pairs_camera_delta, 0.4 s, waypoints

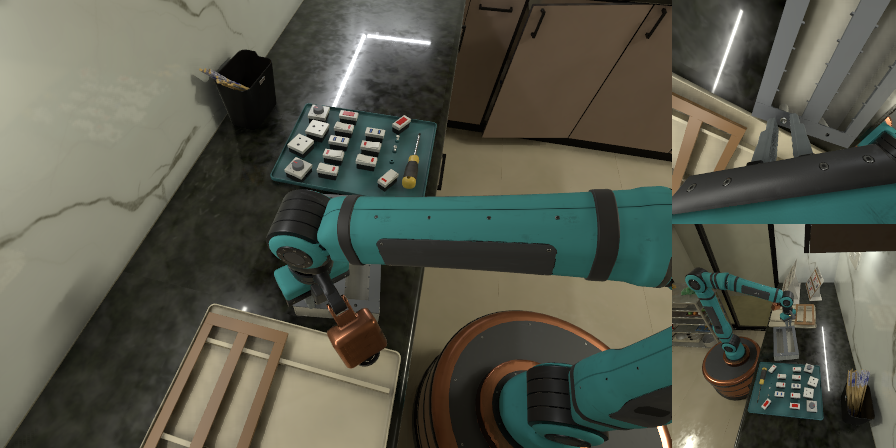R -35 134 666, 2 57 82, 87 -41 26, 18. Base. Camera 692, -3 -57 -82

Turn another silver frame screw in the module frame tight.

position x=+0 y=+0 z=+0 rotation rx=+0.0 ry=+0.2 rz=+0.1 grip=-15 | base forward=+0 left=-1 turn_left=+0.1
